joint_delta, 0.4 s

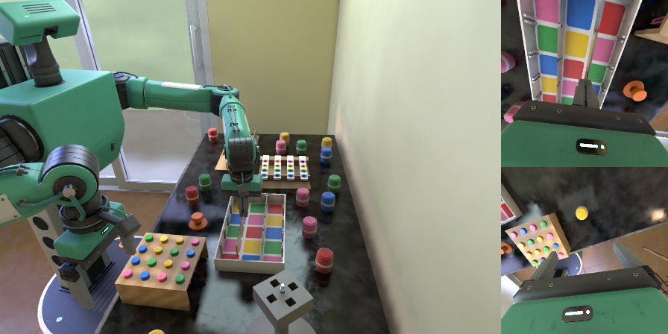R joints 113 72 -101 110 100 -98 38, 509 -415 240, 0 0 -100, 0 -100 0, 110. L joints 84 13 -89 80 85 -88 -13, 629 -13 84, 0 -1 -100, -99 -17 0, 2. Torso joints 482. Base. Camera 873 -715 684, -25 82 -51, 96 28 -4

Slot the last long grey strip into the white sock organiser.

L495500498499495505499498 B500500500
